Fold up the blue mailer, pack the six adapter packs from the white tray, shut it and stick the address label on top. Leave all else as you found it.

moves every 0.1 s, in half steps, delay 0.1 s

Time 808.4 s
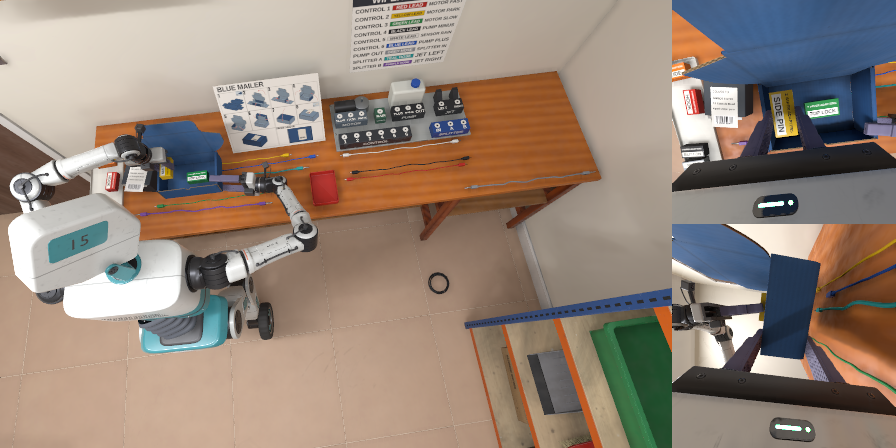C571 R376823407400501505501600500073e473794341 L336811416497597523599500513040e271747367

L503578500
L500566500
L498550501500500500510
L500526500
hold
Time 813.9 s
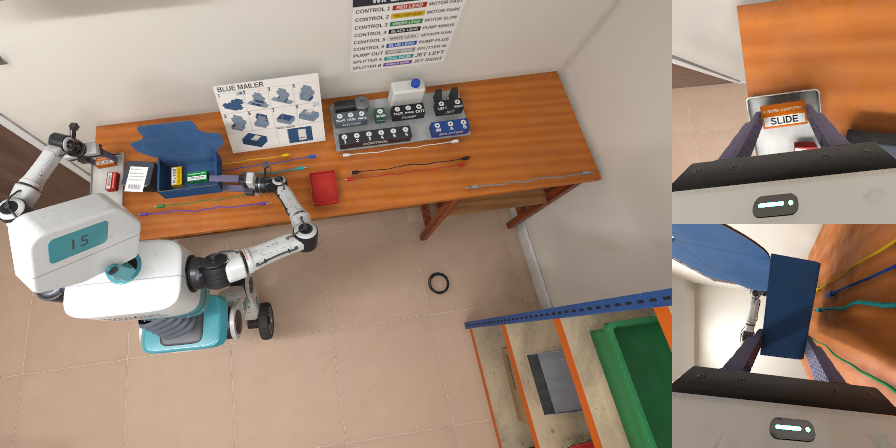C571 R376823407400501505501600500073e473794341 L246847445496597524598500518080e238770355

L500400500
L500384500
L503378498
L511386492
L529410482e504452492
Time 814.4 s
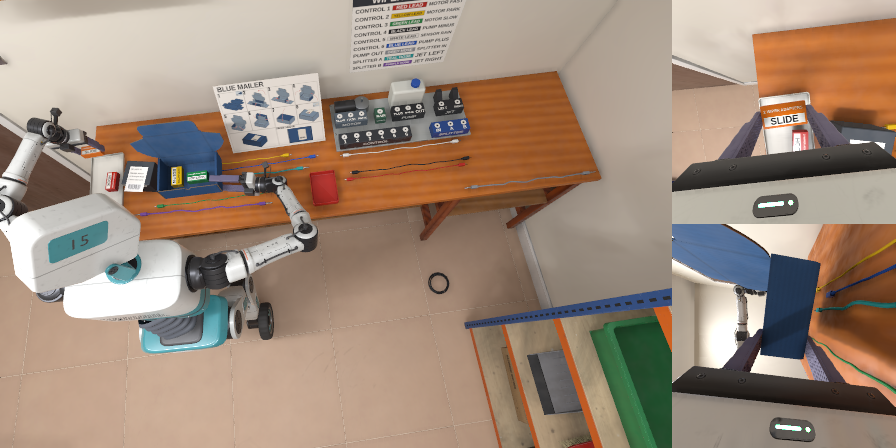C571 R376823407400501505501600500073e473794341 L247818445496597524598499518080e238757354

L550436471
L577464456
L600484444500502500500
L610496437500504500500
L612500436499504498500
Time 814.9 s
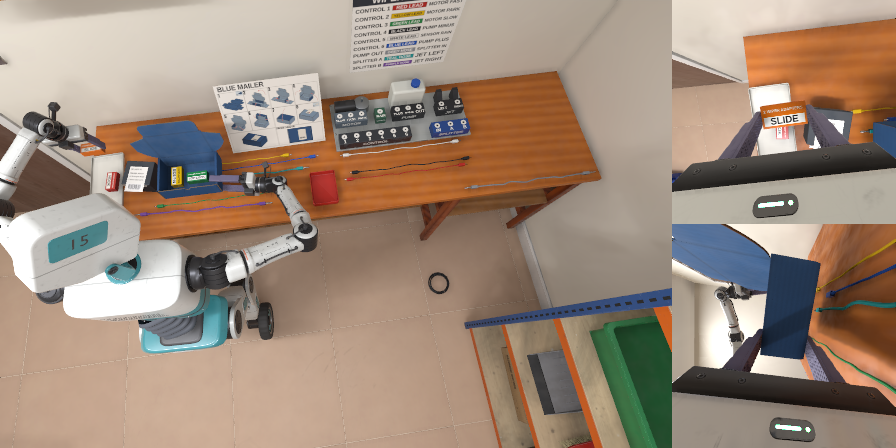C571 R376823407400501505501600500073e473794341 L266805434495597525598500518080e236750350

L613502435
L614500436497504500500e521480512
L617500444e535476521
L623502455499504498500e550478531
L626502479
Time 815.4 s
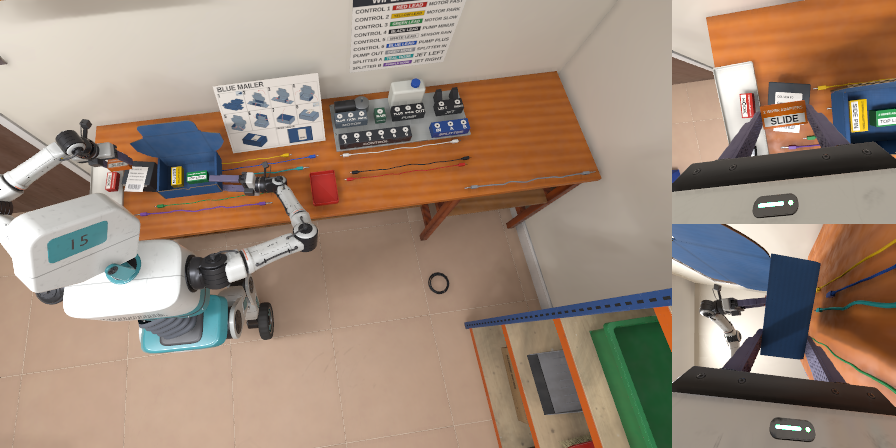C571 R376823407400501505501600500073e473794341 L297805417495597525599501515080e243745354

L627500504499504498500
L628500523
L626500534
L623500536
L619500534
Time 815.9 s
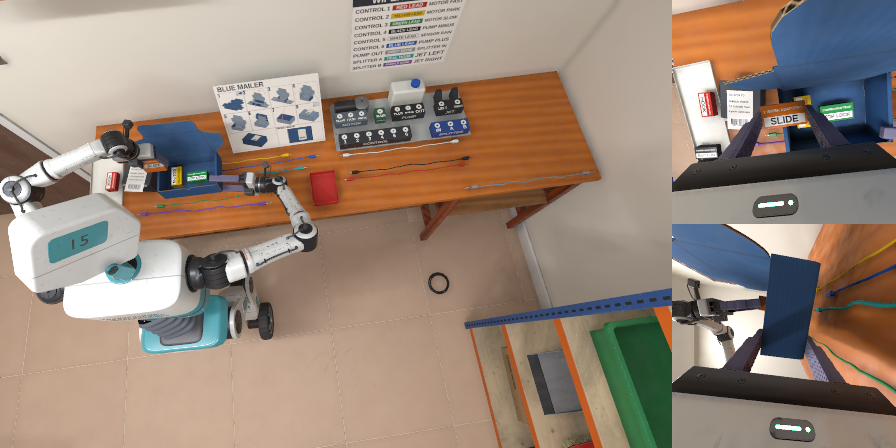C571 R376823407400501505501600500073e473794341 L329805419496597523599501513080e267744365

L607500531
L589508527
L560532521
L532556514
L513576508
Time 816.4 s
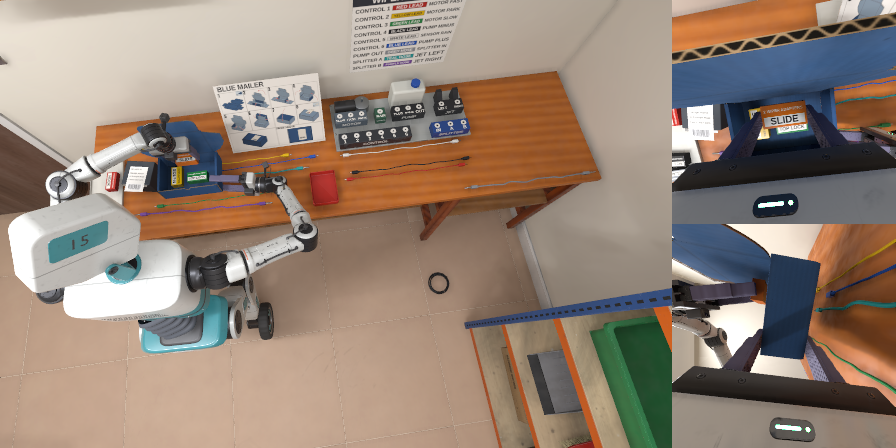C571 R376823407400501505501600500073e473794341 L355809426496597524599501513080e295748369

L502582503
L498572501
L497552500500500500510
L499528498
L500508500
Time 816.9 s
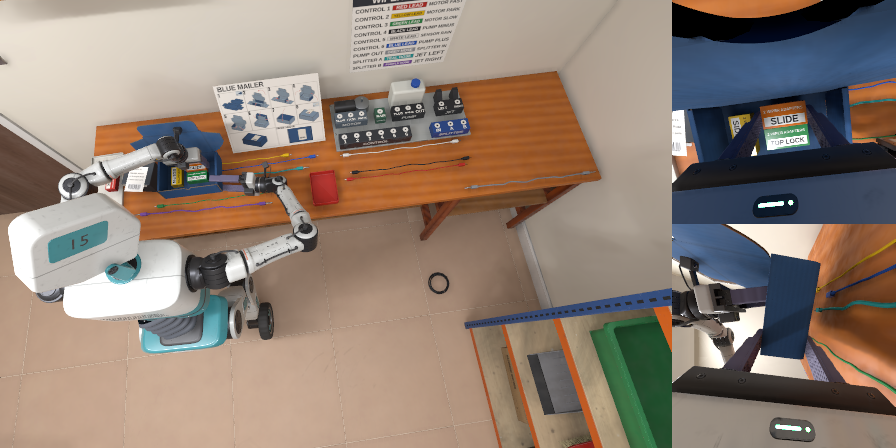C571 R376823407400501505501600500073e473794341 L357828427497597524599500513080e295757371

hold
hold
hold
hold
hold
L500468500
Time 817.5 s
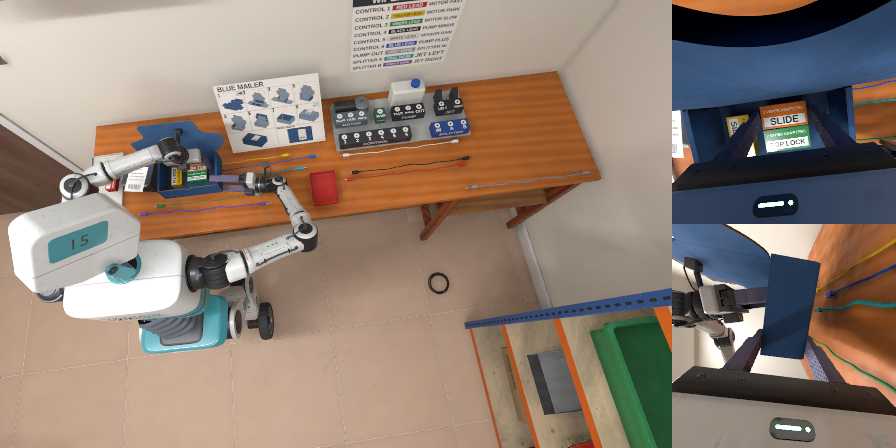C571 R376823407400501505501600500073e473794341 L357829427497597524599500513090e295758371

L500436500
L497418500
L493418498
L475432493e477460489
L452456485e449464491
